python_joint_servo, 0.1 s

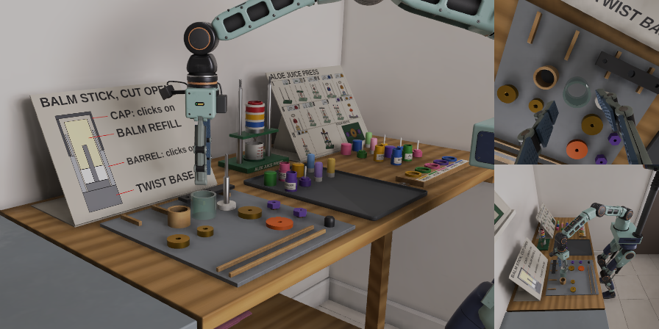R joints -32 67 8 49 -7 65 -2, 582 387 112, -1 0 -100, 65 -76 -1, 68. Torso joints 384. Base. Camera -276 1186 441, 65 -71 -26, -74 -68 1
arm.servo_j([-0.556, 1.164, 0.133, 0.853, -0.129, 1.135, -0.039])
arm.gripper.move(0.068)
torso.move(0.384)
base.move(0.000, 0.000, 0.000)

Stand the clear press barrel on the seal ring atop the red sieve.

arm.servo_j([-0.555, 1.173, 0.132, 0.872, -0.130, 1.097, -0.038])
